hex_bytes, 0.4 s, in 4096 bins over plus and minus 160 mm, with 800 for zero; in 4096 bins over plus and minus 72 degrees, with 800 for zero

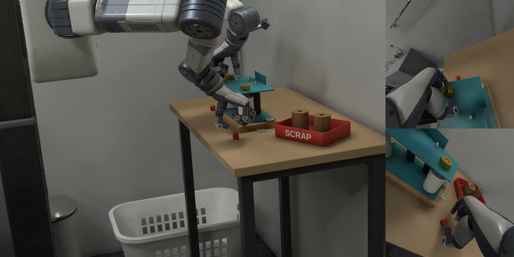R 82 509 1715, 0 100 0, 98 0 22, 22, tips 16 21 106, 17 73 108, 7 43 74, -10 40 66, -22 39 59. L 81 424 1974, 0 100 0, 62 0 -78, 19, tips 17 -23 107, 17 -70 108, 6 -44 74, -10 -41 66, -21 -39 60. Base. Camera 540, -2 28 96, 100 8 0

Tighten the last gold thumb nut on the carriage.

800800800800800800C498008008008008008008008008008008008008008008007FA7F88017FF800845E0880C7C17F3803850801800800800800800800800800800800800800
